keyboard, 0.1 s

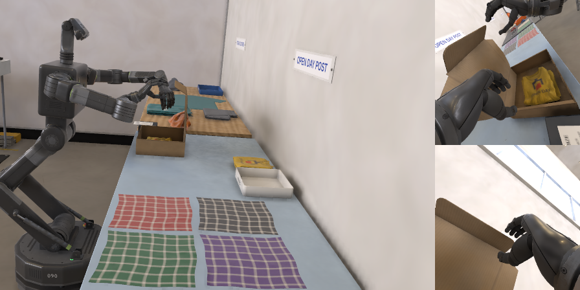R -245 334 2093, 97 14 18, 14 -99 3, 50, tips 15 14 124, 21 79 125, 4 80 126, -12 80 122, -28 82 109. L -272 473 2341, 12 95 -29, -38 31 87, 45, tips 15 -16 124, 21 -77 126, 4 -77 125, -13 -77 121, -28 -79 110. Base. Camera 674, 3 28 96, 100 -10 0

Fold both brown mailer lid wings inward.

R> d3 s3 x1 L> d3 s2 x1 B -3 2 0.0
